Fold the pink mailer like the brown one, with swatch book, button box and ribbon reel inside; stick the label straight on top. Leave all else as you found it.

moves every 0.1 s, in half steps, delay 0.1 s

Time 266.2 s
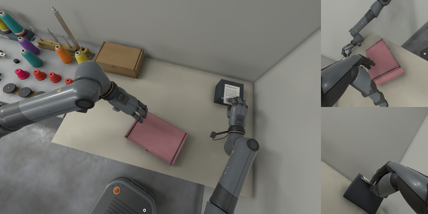C566 R591654325520561577515421559002t517542623i525559624m506560625r487557622e533619203 L473638304494600508406492533096t517513621i529394623m506393625r482393621e375603275

R500502489t501508497i499493498m500495498
R499498477t501508497i499492497 L500500500
R495490463t502509496
R489474453t502510496i499491497
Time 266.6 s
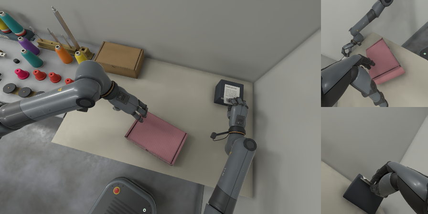C566 R591653324520562576515421560000t517543622i525558624m506559624r487557622e533621200 L473638305494600507406492533096t517513621i529394623m506393625r482393621e375603275

R485454454t502513495i499493498r500497499
R485438461r500499499
R489426465t501513495i499493498m500497499r500499500e470532471
R476428469496500502500i499492497m500496499e464526483
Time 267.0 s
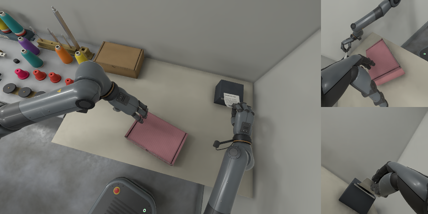C566 R588643313520562576516421560000t517545622i524557624m506558624r487553620e530631188 L473638304494600508406492533096t517513621i529394623m506393625r482393621e375603275

R442448471486502504500t502514494i499491496m500495498e437528495 L497498499
R418466470477506508500t502515493i499490496m500494498r500499500e422528496
R405472471471508508500t503516492e438524492
R402472470469506509500t503517492i499490496m500493497r500498499e463518485
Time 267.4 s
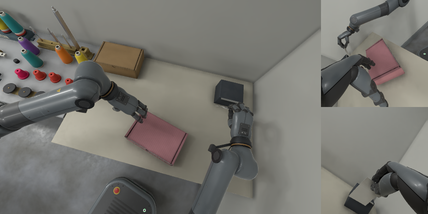C566 R574632307519571567520430569000t517546622i524557624m506558624r487552620e518637186 L473638304494600508406492533096t517513621i529394623m506393625r482393621e375603275

R402472470472506510500e488510481 L502500499
R402472470472506510500t503519491i499488495e509504481 L504500498
R400476471469506509500e529498486
R398482470476504506500e536496482
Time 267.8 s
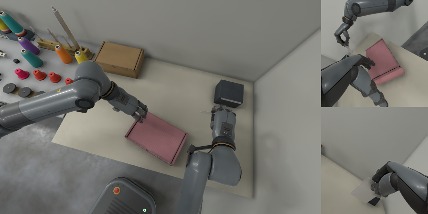C566 R553627299516585550528448581000t517546621i524557624m506558624r487551619e514640182 L473638304494600508406492533096t517513621i529394623m506393625r482393621e375603275

R397492468497502497500e529506455
R395504464515500489500e509516431
R395510462526500485500e495518422
R392514461529498486500e471520423
